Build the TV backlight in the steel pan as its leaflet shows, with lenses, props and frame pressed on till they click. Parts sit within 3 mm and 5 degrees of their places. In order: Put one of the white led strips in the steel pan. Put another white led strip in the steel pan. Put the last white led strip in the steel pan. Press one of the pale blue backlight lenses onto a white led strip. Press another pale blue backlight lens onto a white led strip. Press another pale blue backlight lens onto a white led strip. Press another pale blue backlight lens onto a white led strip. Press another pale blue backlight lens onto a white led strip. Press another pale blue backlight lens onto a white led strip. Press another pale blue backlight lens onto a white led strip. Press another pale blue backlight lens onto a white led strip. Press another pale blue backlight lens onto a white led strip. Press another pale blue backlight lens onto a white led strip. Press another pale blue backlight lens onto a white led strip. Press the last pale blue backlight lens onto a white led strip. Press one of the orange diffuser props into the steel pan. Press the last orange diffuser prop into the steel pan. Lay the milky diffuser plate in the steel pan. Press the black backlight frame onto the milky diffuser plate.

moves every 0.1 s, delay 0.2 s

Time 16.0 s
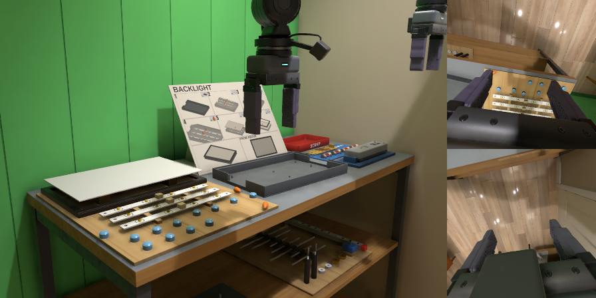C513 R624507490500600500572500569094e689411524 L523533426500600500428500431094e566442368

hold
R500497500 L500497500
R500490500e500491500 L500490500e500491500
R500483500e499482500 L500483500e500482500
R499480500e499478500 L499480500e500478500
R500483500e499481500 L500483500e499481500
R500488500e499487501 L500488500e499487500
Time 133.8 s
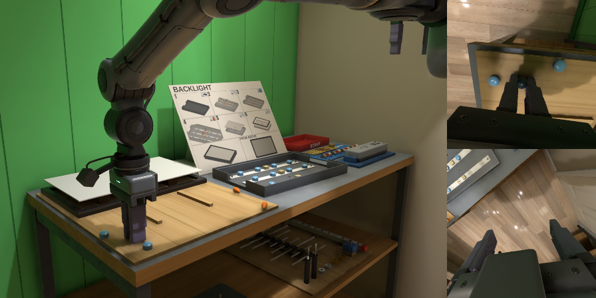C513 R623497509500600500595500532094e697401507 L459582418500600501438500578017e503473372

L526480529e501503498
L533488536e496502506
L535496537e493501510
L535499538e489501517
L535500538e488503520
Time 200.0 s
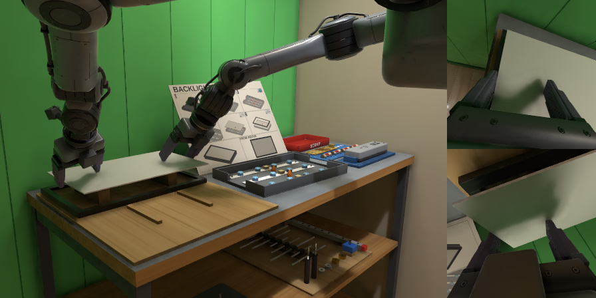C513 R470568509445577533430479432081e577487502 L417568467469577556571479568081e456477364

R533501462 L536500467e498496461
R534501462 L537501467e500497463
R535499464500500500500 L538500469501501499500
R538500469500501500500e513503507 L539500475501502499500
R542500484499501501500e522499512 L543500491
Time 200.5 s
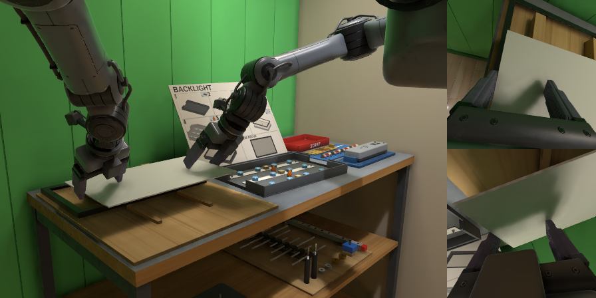C513 R489569490446577533429479432081e587488508 L436568447469577556571479568081e455474344

R544500504 L546500510501502499500
R543499520500501500500 L545499526501503499500
R540499527 L541499533e498502538
R537499529499501501500 L539499536500502500500e498501544
R537499531 L539499537e502505545
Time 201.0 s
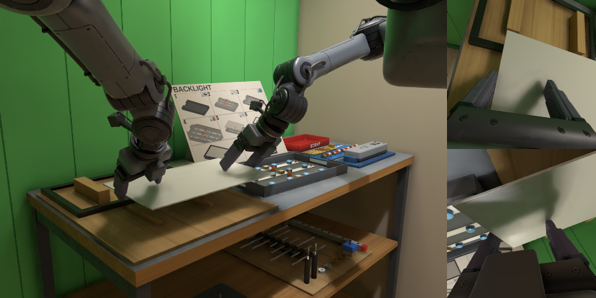C513 R513569493446577535428479434081e605486516 L458569452471577557573479565081e455476350

R537499531499501500500 L539499537500502499500e505506545
R537499530 L539499537e507505546
R537499530500501501500 L539499537501502499500e510507544
R537499531 L540499537e513508544
R537498531500501501500 L539499536501502500500e516507544
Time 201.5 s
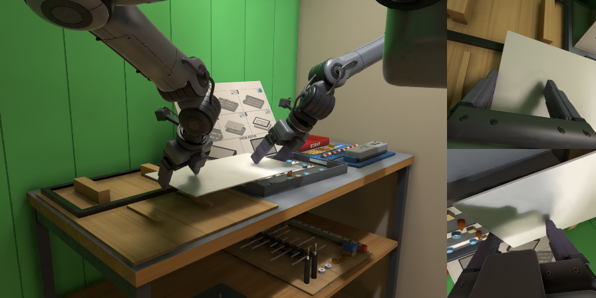C513 R534569510448577536426479437081e633482520 L478569471473577558574479563081e458479374

R536498531 L539498537
R537499530 L539499536500502499500
R537500530500501500500 L539499536500502499500
R535501530 L538501535
R531504527 L535504531
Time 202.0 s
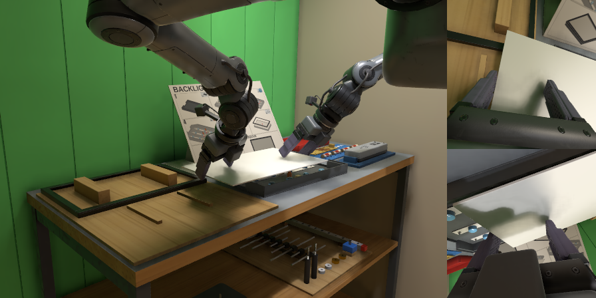C513 R555569528449577537424479438081e658479515 L499569490474577558576479561081e469484397

R522509518 L526508522
R511511509 L515511512e513505514
R502507503 L506507506
hold
hold
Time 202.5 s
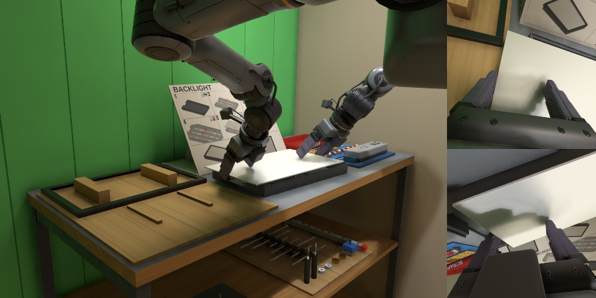C513 R566573537449577538424479439081e667479511 L509573499474577558576479561081e479488408

hold
R504500511 L508500514
R510502523 L514501527
R513502530e506496498 L518502533
R511502527499499501500e502496499 L516502529
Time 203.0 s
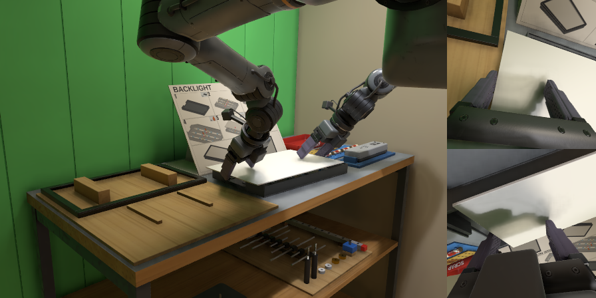C513 R569574542449577538424480439081e669479511 L512574505474577558576479561081e483489411

R505503515497499501500 L510501518499501499500
R500504504496500500500 L505502507497501498500
R497504499497500500500 L502503502497500498500
R497503499499499500500 L502503502499500499500
R499502500 L504501502
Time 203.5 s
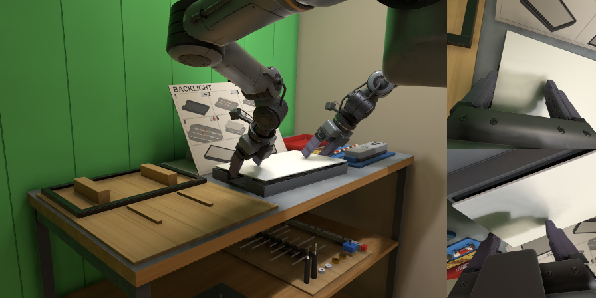C513 R572577550449579535424477440081e668478511 L515576512475580555576480562081e490490417

R499500499 L504500502
R499499499500499500500 L503501503501500499500
R498499499 L502503502502500498500
R496499500500500500500 L501502503
R495499501 L500500504
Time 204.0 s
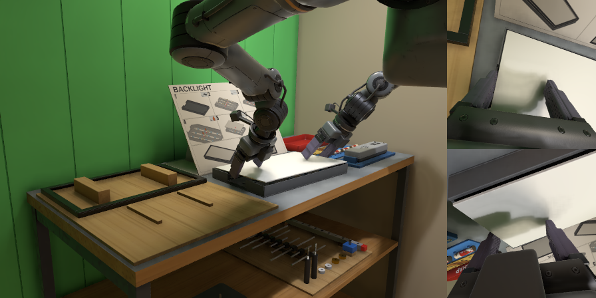C513 R573577550450579535424478439081e668478511 L516577513476579556576479562081e491491417

R496500501501499501500 L500500504502501501500
R497502499502499502500 L501502502
R497503498502499502500 L502502501502500501500
R497502498501499502500 L502501501502500501500
L502501501
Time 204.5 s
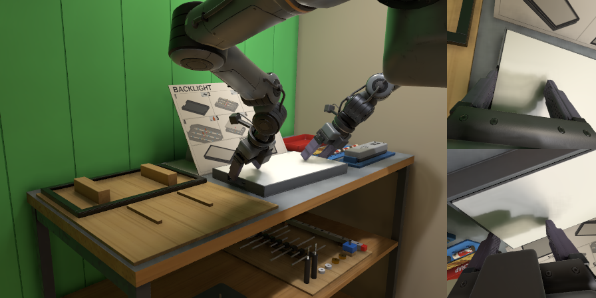C513 R572579551449578537424479439081e667479511 L515578513475578558576479561081e491492417

R498500498
R498500498500500501500
hold
hold
R500500499 L501500500
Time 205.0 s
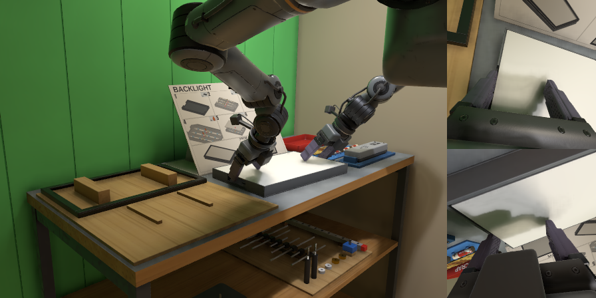C513 R572579551449577538424479439081e667479511 L515579513474577558576479561080e491492417

R501500501 L499500498
R503500503 L497500497
R505498504 L494498496
R503488502 L495489497
R498477498 L494479498
